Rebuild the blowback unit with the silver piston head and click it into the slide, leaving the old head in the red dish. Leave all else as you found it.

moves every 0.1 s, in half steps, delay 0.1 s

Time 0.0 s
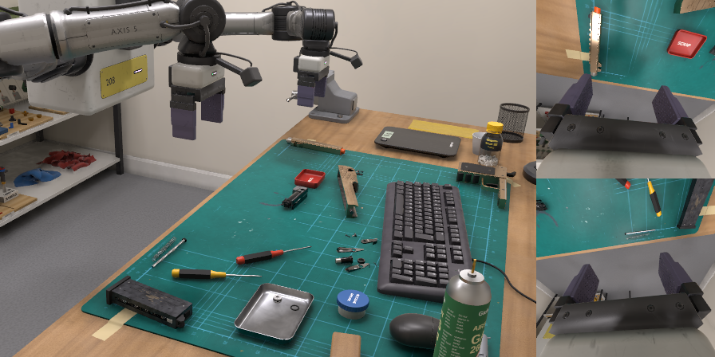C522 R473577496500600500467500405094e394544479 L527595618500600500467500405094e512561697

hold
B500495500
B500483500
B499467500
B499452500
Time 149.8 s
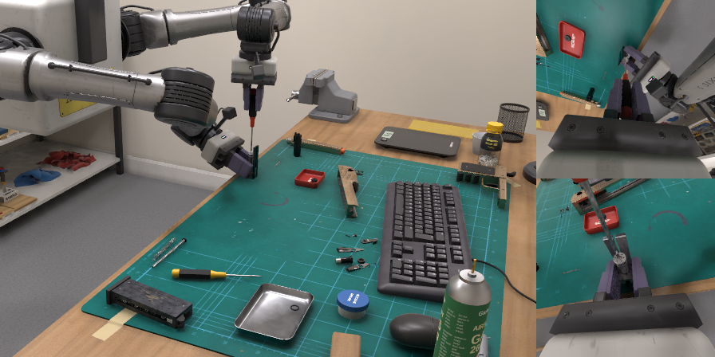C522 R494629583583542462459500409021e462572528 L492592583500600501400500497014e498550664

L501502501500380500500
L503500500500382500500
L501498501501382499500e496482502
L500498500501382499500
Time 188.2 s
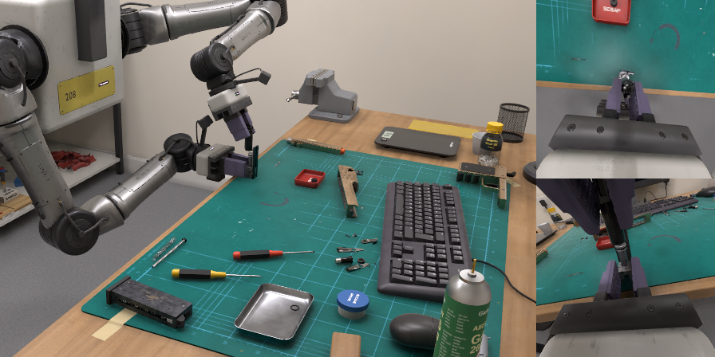C522 R491628584591500459459500409020e397653545 L489610585546587480459501409016e497546667

L508504497
L504506498
hold
L500502500
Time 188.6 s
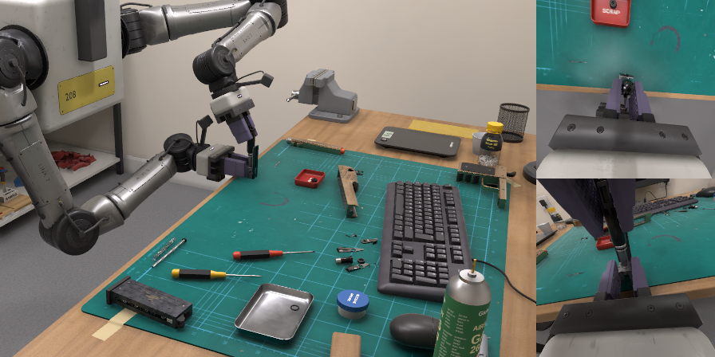C522 R491628584591500459459500409020e397653545 L490611584546587480459500409016e497546667

hold
hold
L500502500
L500504500
L500506500
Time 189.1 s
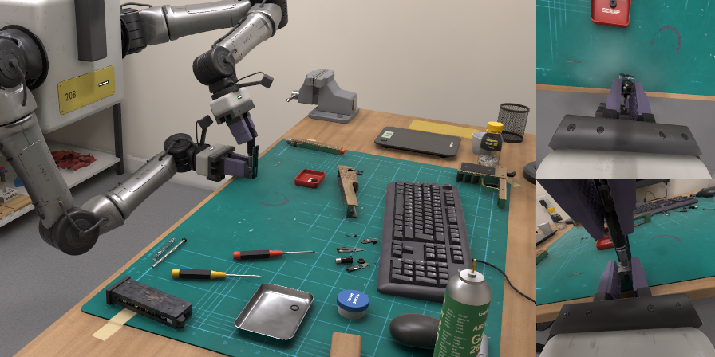C522 R491628584591500459459500409020e397653545 L491611584546587480459501409016e497547667

L500506500
L500506500
L500506500
L500506500
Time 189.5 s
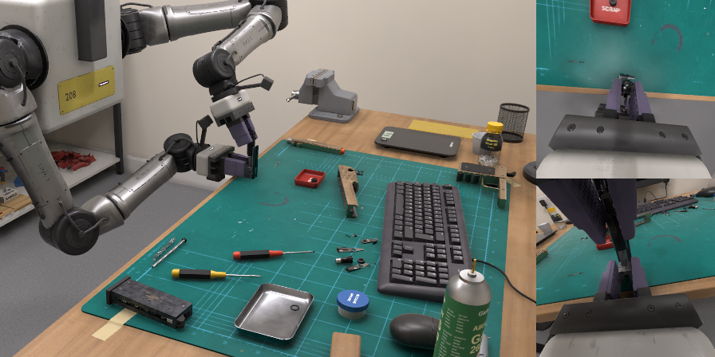C522 R491628584591500459459500409020e397653545 L490613584546587480459500409016e498548666

L500508500
L500508500
L500506500
L500506500
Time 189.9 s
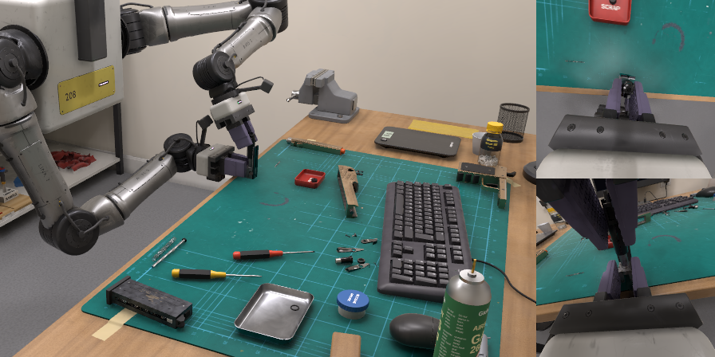C522 R491628584591500459459500409020e397653545 L491614584546587480459501409016e498549666

L500506500
L500506500
L500506500
L500508500
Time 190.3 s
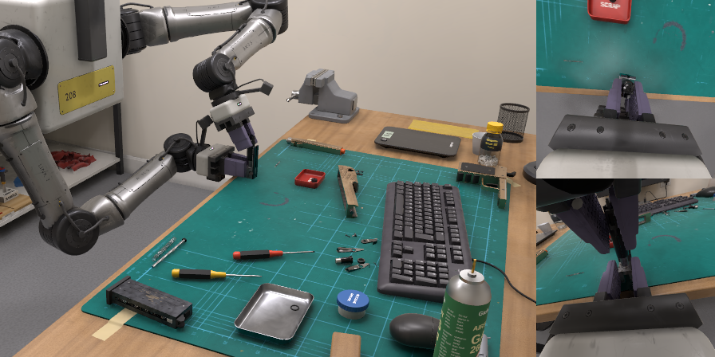C522 R491628584591500459459500409020e397653545 L491615584546587480459500409016e498550666

L500508500
L500506500
L500504500
L500504500
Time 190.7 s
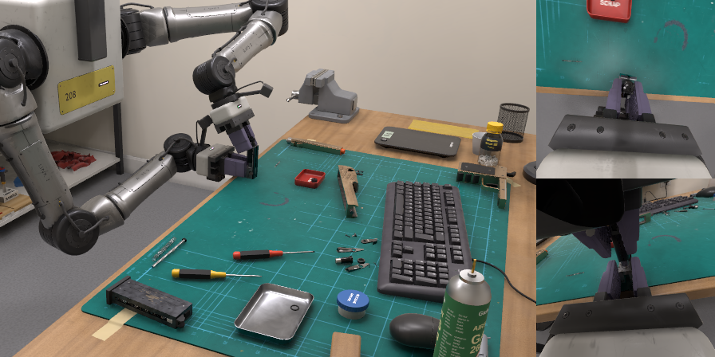C522 R491628584591500459459500409020e397653545 L491617584546586480459501409016e498551666

L499504501
L499504501
L500506500
L500506500
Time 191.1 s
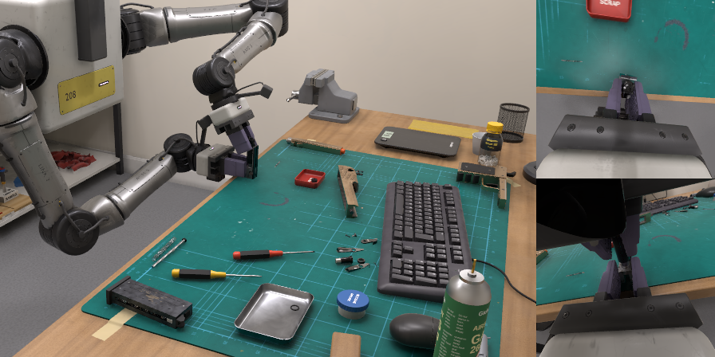C522 R491628584591500459459500409020e397653545 L490617584546586480459500409016e498551666

hold
L500504500
hold
L500504500
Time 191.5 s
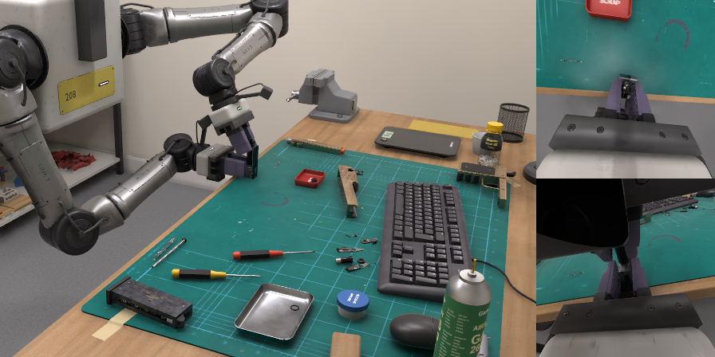C522 R491628584591500459459500409020e397653545 L491618584546586480459500409016e498552666

L500504500
L500504500
L500504500
L500504500
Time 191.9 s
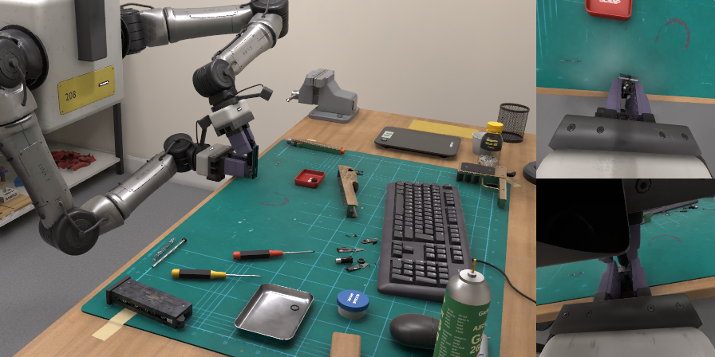C522 R491628584591500459459500409020e397653545 L491618584546586480459500409016e498552665

L500504500
L500504500
L500504500
L500504500
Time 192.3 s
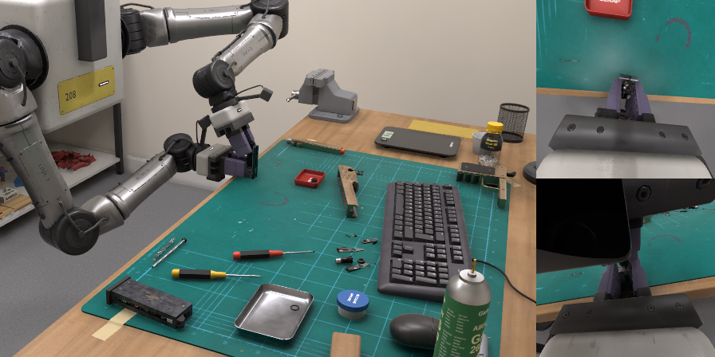C522 R491628584591500459459500409020e397653545 L491619584546586480459500409016e499552665

hold
L500504500
hold
L500504500
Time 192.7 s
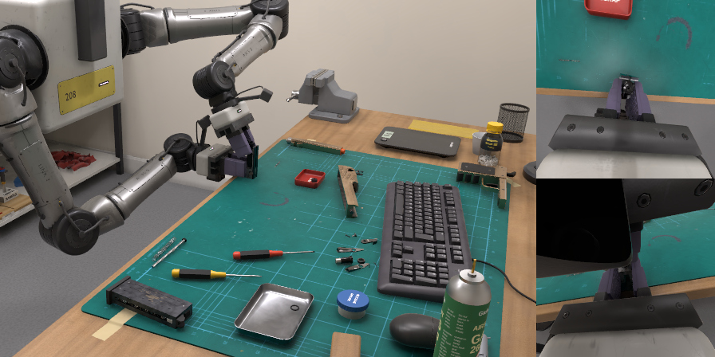C522 R491628584591500459459500409020e397653545 L491619584546586480459500409016e499553665

L500504500
L500506500
hold
L500506500
L500506500500500500500
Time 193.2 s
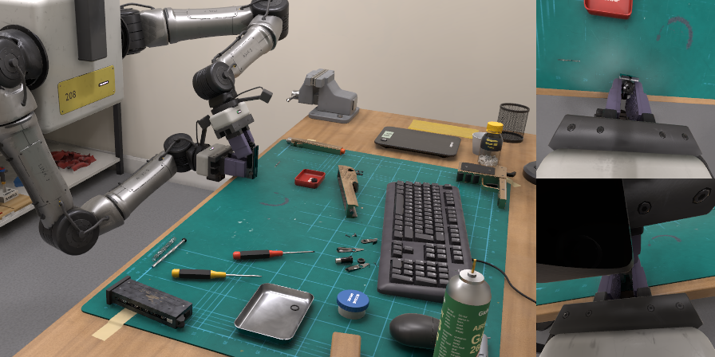C522 R491628584591500459459500409020e397653545 L491620584546586480459500409016e499553665

L500508500
L500508500500500500500
L500510500
L500508500500500500500
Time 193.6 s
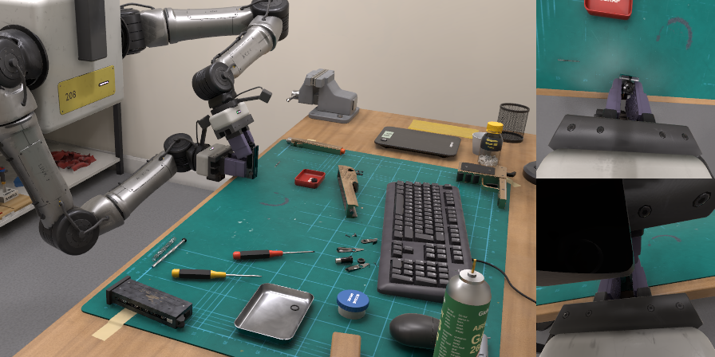C522 R491628584591500459459500409020e397653545 L491620584547586479459500409016e499553665

L500508500500500500500
L500500500
hold
hold
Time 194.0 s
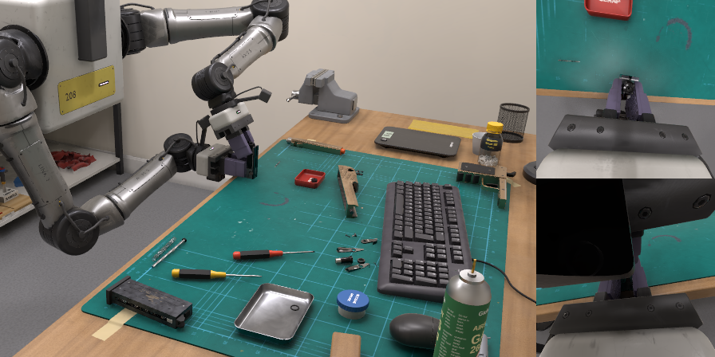C522 R491628584591500459459500409020e397653545 L491620584547586479459500409016e499554665

hold
hold
L500500500500500500518
hold
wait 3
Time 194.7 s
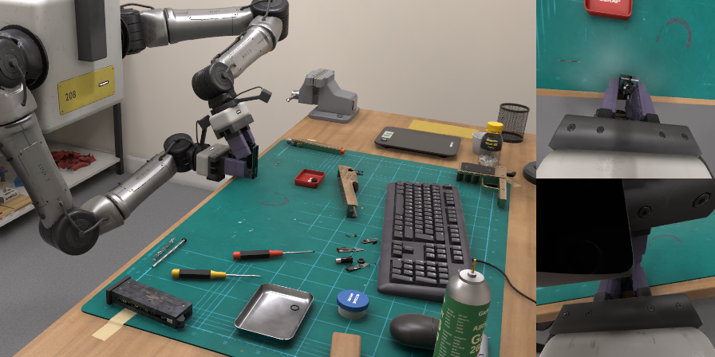C522 R491628584591500459459500409020e397653545 L491620584547586479459500409028e499554665

hold
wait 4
L496492502
L486476507
L483458517500494503482
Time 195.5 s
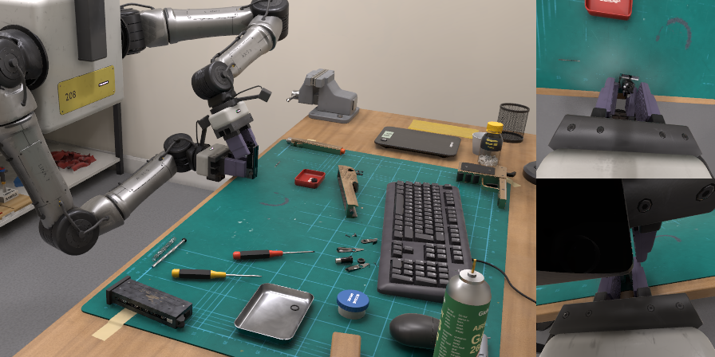C522 R491628584591500459459500409020e397653545 L490619585547586479459500409034e499553665

L490444536499482507500
L512446559500466516500e477462560
L542462577500450521500
L565478587500440527500
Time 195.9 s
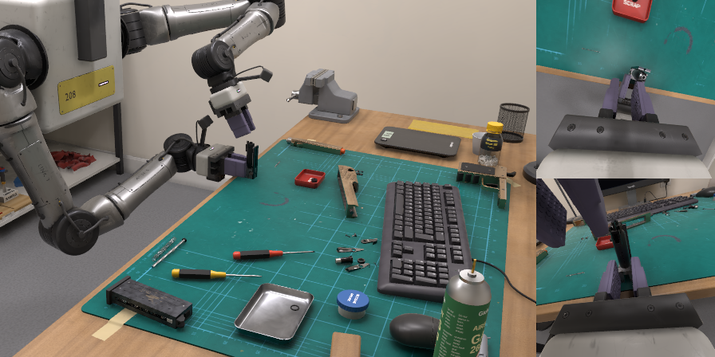C522 R491628584591500459459500409020e397653545 L490608593544589486474498403018e496547673

L574486589500434530500
R499490499 L572486588500432530500
R496472496 L572490585500430530500e471502557
R492444488500494500500 L561508567496424529500e481504537
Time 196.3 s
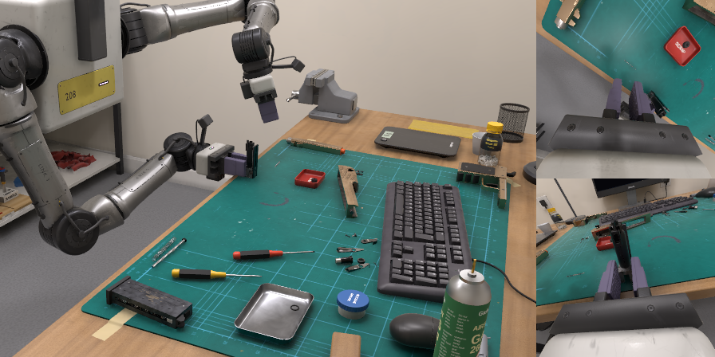C522 R491626584591500459459500409020e397653545 L504605611527596503521497402016e489547689

R489418477500482503500 L539536532490414523500
R486410464500464506500 L515558498487410518500
R486420456501446508500e498502424 L501566477488416513500
R487428454502436507500e508494395 L497564473488426511500
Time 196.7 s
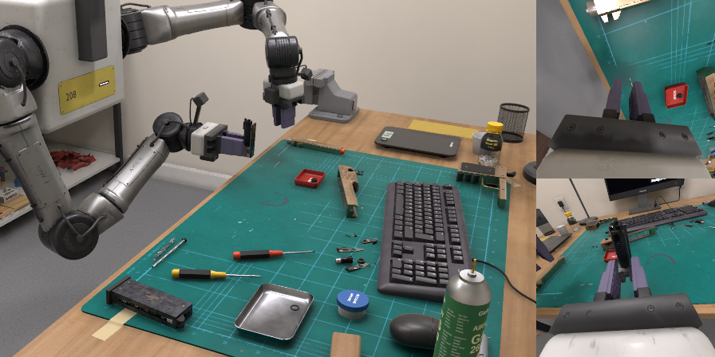C522 R489611579597503476476500403020e398653540 L511613617507600506573499432016e488551693

R489442455512436511500e523482377 L499552477491442508500
R493456457524440518500 L500536484492458506500
R494470455536444529500 L499522489495474503500
R496482456551450539500 L500512494497488500500
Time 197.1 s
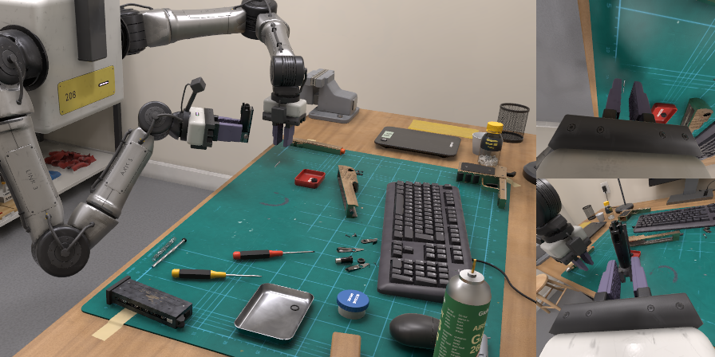C522 R486600570597513520519511402020e402650517 L511623613500600501593500464016e491557689

R497494458563456550500 L499504499500496500500
R500500457569460555500
R500500455569460555500
R498496453569460555500
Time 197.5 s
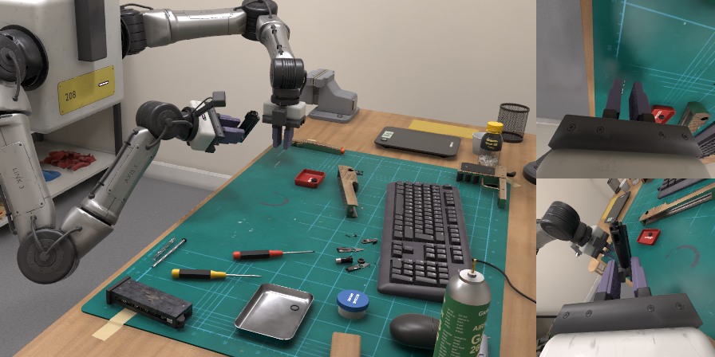C522 R486598561578526557535558426020e404643498 L511624612500600500595500468016e491558689

R497494452569460555500e488482460
R498492451570460557500e491496486
R497492452570460557500e495504503
R498490460558466546500
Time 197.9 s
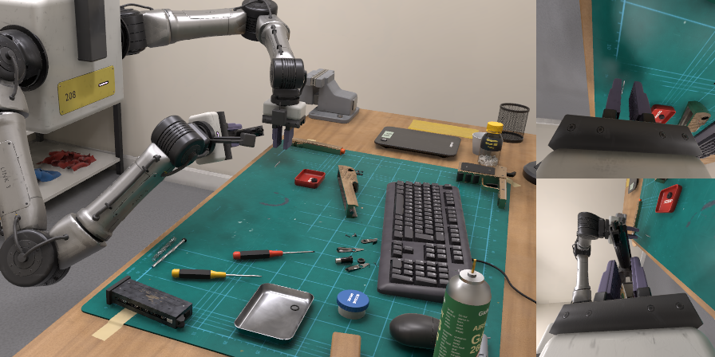C522 R485597551548516586519594473020e401639489 L511624612500600500595500467016e491558689

R500492470543474533500
R499496483524486518500
hold
hold
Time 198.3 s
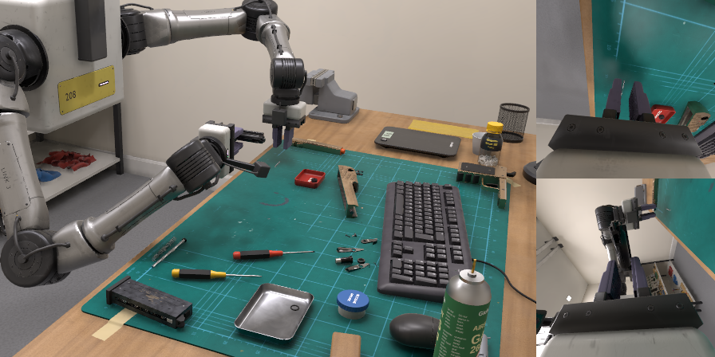C522 R485596545533500595501600500020e402639490 L511624612500600500595500467016e491558689

R501500501500500500500
hold
hold
hold
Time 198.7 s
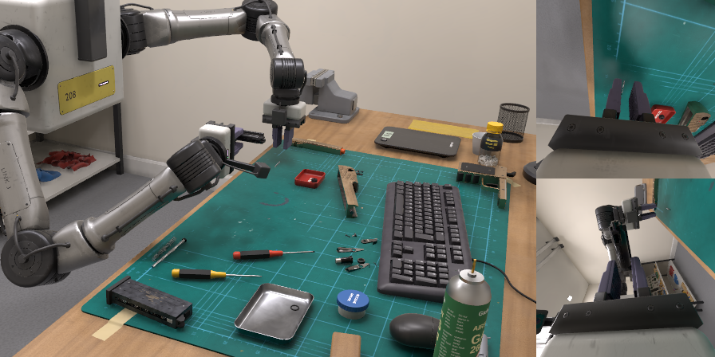C522 R485596545532500595500600500020e402639491 L511624612500600500595500467016e491558689

L501514501500500500497
L501528501
L501532501499498499500
L500526500
L499522501
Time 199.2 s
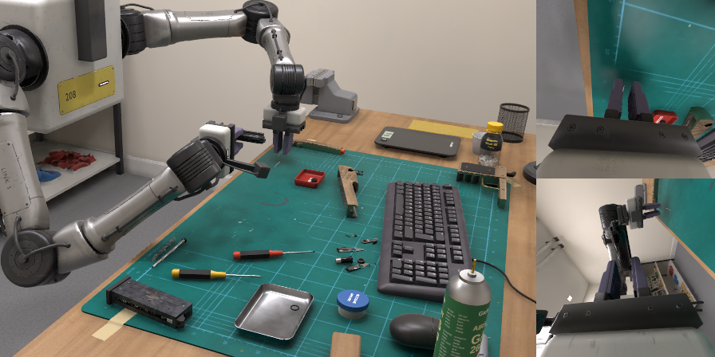C522 R485596545533500595500600500020e402639491 L511628612500600500595500468013e491560689

L500520500
L500518500
L500518500
hold
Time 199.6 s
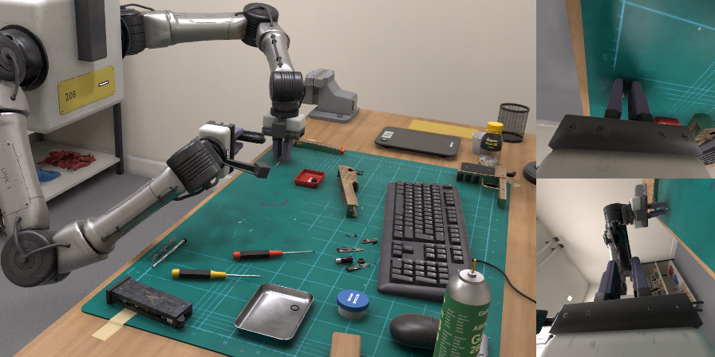C522 R485596545533500595500600500020e402639491 L511632613500600500595500468013e491562688

L500504500
hold
L500502500500500500497
L500502500500500500496
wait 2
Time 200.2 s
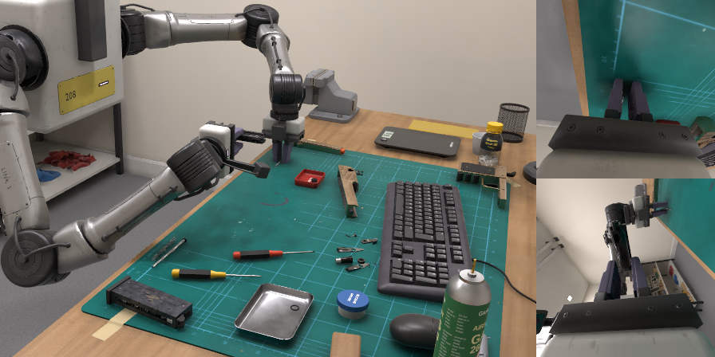C522 R485596545533500595500600500020e402639491 L511633613500600500595500468013e491563688

L501502499500500500497
hold
L500502500500500500507
L500502500500500500497
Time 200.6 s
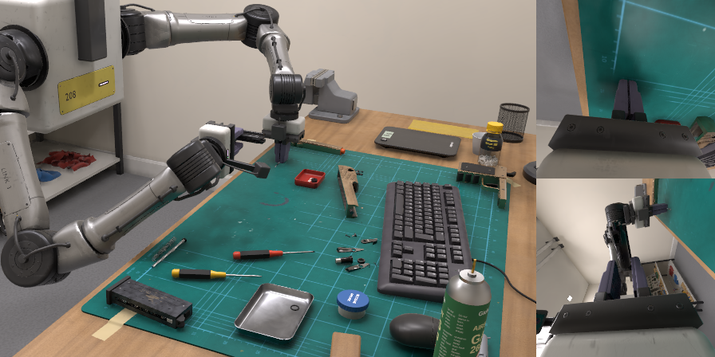C522 R485596545533500595500600500020e402639491 L511633612500600500595500468001e491563688

hold
hold
hold
L500502500500500500508
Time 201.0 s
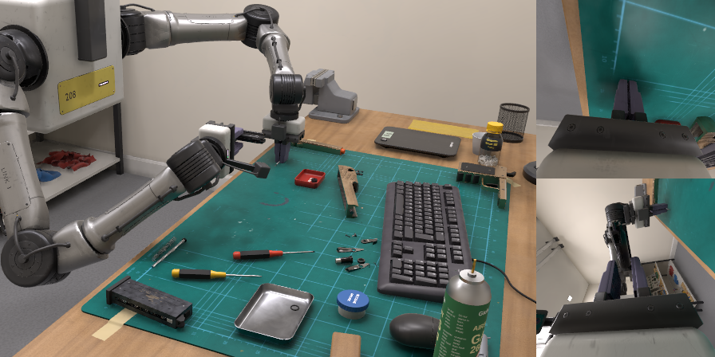C522 R485596545533500595500600500020e402639491 L511633613500600500595500468001e491563688

L500502500500500500490e500496500
Le500496500
hold
L499502501500500500508
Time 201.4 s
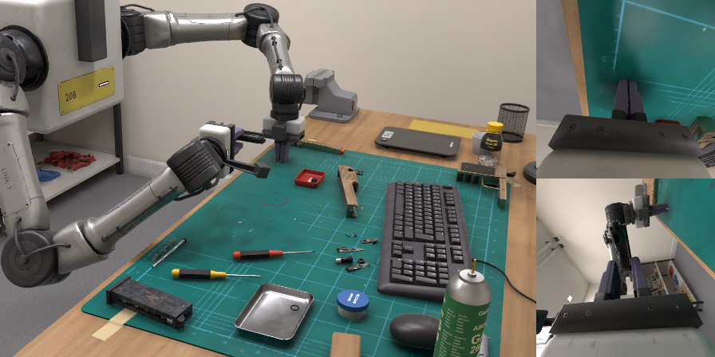C522 R485596545533500595500600500020e402640490 L511633612500600500595500468001e491562688

hold
hold
L500502500500500500490
L500502500500500500508
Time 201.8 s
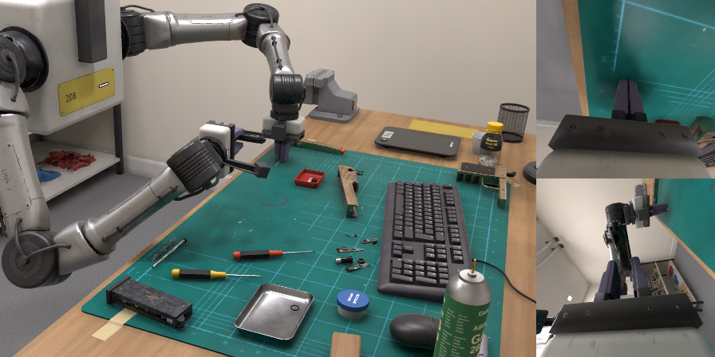C522 R485596545533500595500600500020e402640490 L511633613500600500595500468001e491562688

hold
hold
L500502500500500500510
L500502500500500500506
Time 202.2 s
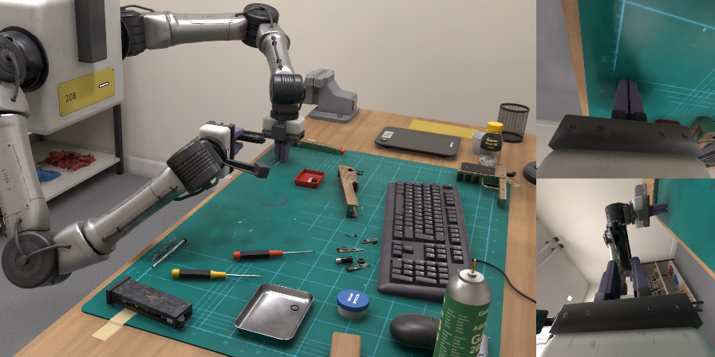C522 R485596545533500595500600500020e402640490 L511633613500600500595500468005e491562688

hold
R497500500 L497502500500500500497
hold
hold
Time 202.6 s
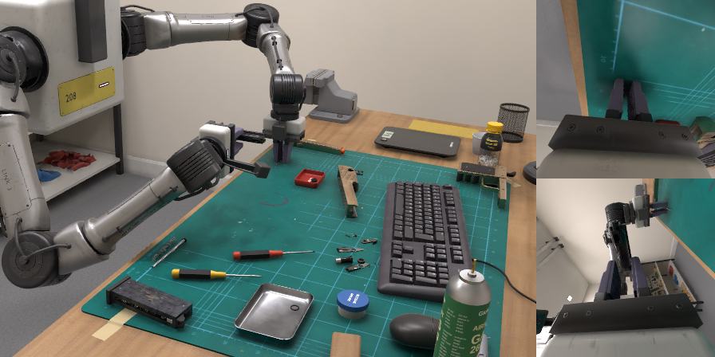C522 R485596545532500595500600500020e402640490 L511633613500600500595500468009e491562688

L500504500500500500497
L501502499500500500497
hold
hold
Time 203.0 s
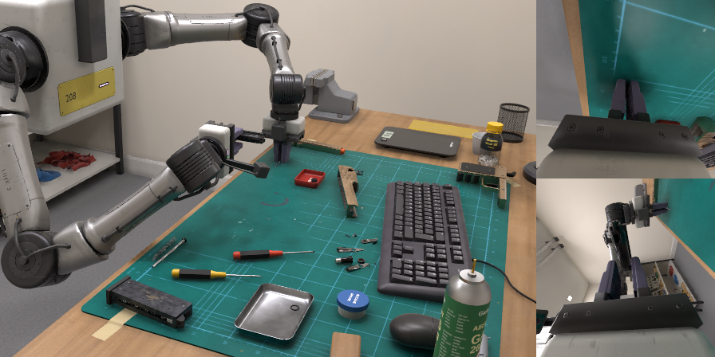C522 R485596545533500595500600500020e402640490 L511633613500600500595500468007e491562688

L500502500
hold
hold
hold
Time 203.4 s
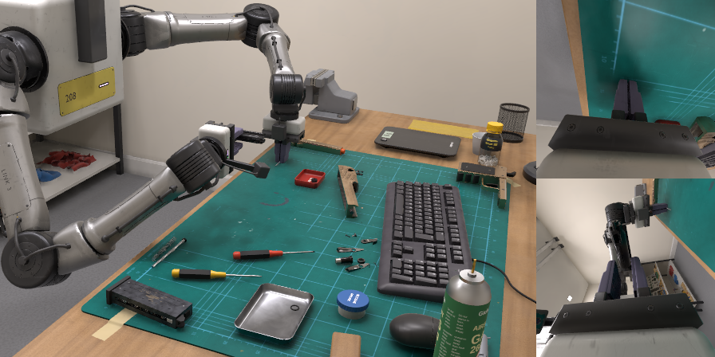C522 R485596545533500595500600500020e402640490 L511633613500600500595500468001e491562688

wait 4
L500482500
L500460500
L500426494
L500412484494504498500e496458502
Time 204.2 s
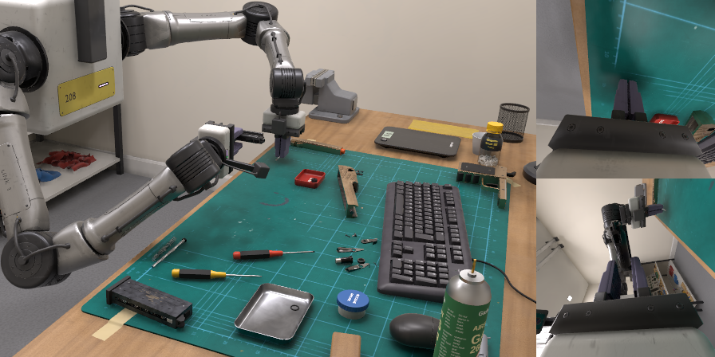C522 R485596545533500595500600500020e402640490 L511628613500600500595500468001e491561689

L502420459472522483500
L503444436447540469500
L499464419432552462500
L498466408427556459500
